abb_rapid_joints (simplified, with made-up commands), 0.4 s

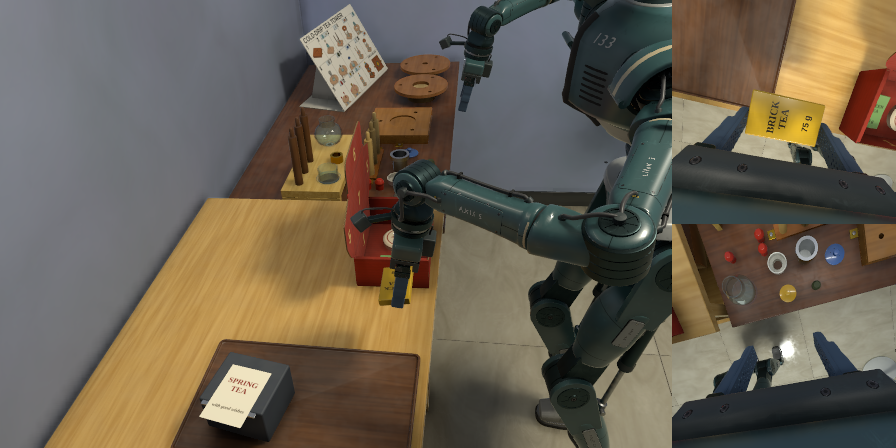R joints 95 94 -104 135 74 -75 49, 332 -365 190, 22 -2 -97, -12 -99 0, 75. L joints 63 63 -67 102 73 -83 33, 481 333 166, 17 -1 -99, -6 -100 0, 88. Torso joints 459. Base. Camera 432 1156 878, 15 -81 -57, -99 -11 -10
T_ROB_R: MoveAbsJ [95.0,94.3,-104.2,134.6,73.5,-74.9,49.3], v10, fine, tool0;
T_ROB_R: g_MoveTo 75.4;
T_ROB_L: MoveAbsJ [62.8,63.3,-66.8,102.0,73.0,-82.8,33.1], v10, fine, tool0;
T_ROB_L: g_MoveTo 88.2;
Set_torso [458.6];
Set_base [0.0,0.0,0.0];

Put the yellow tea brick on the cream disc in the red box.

T_ROB_L: MoveAbsJ [57.3,53.2,-69.9,108.9,56.5,-77.9,50.4], v300, fine, tool0;
T_ROB_L: g_MoveTo 85.8;
Set_base [0.0,-0.1,0.0];
